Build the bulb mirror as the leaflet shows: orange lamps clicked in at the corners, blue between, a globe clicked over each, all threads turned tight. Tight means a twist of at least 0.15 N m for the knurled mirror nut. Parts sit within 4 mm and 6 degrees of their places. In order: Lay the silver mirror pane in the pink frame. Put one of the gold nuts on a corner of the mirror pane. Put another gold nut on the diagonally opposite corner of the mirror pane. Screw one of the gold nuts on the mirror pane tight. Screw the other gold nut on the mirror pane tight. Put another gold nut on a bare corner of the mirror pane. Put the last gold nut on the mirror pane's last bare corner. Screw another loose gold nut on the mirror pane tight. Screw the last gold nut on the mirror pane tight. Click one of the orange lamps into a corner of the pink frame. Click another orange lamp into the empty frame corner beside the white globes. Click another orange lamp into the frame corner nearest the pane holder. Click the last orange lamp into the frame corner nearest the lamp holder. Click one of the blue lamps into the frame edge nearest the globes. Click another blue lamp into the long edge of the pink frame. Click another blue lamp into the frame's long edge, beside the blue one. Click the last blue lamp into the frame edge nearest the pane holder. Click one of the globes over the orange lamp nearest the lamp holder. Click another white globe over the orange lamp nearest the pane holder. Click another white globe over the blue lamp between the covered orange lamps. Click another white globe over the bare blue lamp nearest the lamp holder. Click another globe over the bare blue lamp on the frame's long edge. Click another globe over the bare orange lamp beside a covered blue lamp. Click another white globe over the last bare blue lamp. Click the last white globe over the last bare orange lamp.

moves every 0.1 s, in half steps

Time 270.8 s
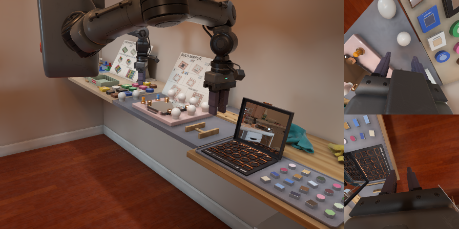C520 R545583479500600500421500439030e502502421 L458617696500600500510500599059e391527677

L456548507
L483540501
hold
hold
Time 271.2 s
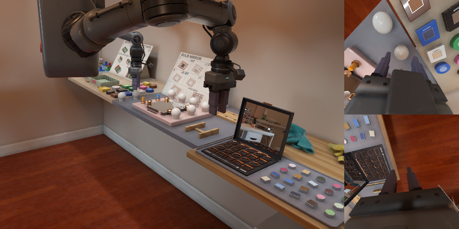C520 R545583479500600500421500439030e502502421 L452624697500600500510500599059e387529677

L502500501
hold
L500510500
L501528498
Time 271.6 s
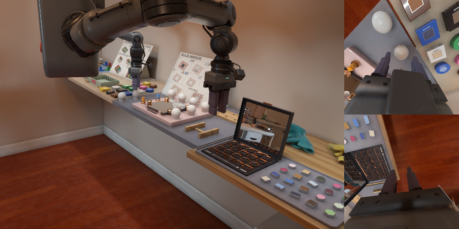C520 R545583479500600500421500439030e502502421 L452625697500600500510500599059e388529677

L501540498
L499544497
L500540500
L500530500
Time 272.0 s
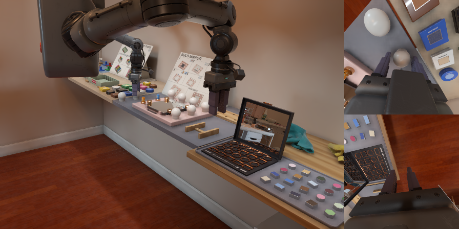C520 R545583479500600500421500439030e502502421 L452634696500600500510501599059e391530677

L500518500
L500508500
hold
hold
L500500500500500500460
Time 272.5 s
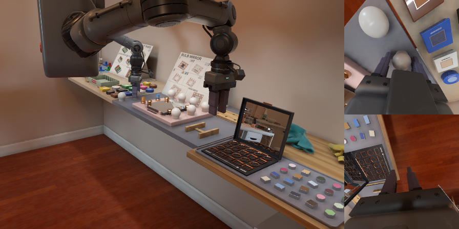C520 R545583479500600500421500439030e502502421 L452637696500600500510500599059e392530677

L500500500500500500460
L500500500500500500460
hold
L500500500500500500460
